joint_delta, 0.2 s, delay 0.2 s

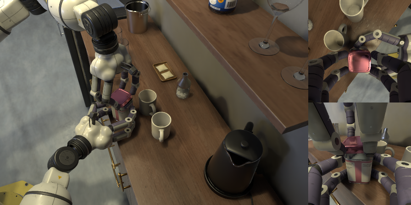R joints 79 26 -84 107 23 -28 148, 795 179 50, 55 81 -21, 83 -56 0, 67, tips 30 -46 234, 29 47 234, -29 46 234, -29 -47 234. L joints 116 25 -98 78 -72 95 -78, 795 187 140, 9 0 -100, -65 -75 -6, 70, tips 30 47 234, 29 -49 234, -29 -48 234, -29 47 234. Torso joints 429. Camera 874 -523 884, 6 66 -75, 100 -7 1

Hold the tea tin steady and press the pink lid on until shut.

R499500500500500500500485t500522494i500467490m500468490r500532491 L494496501486502502491485t500477494i500533491m500532491r500468491
